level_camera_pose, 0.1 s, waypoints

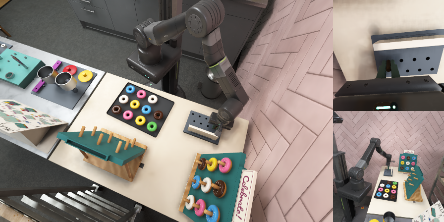R 262 846 283, 0 100 0, -93 0 37, 12. Base. Camera 888, -1 91 41, 100 1 0
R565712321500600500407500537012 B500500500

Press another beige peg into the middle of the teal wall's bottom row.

R560697321500600500407500537000
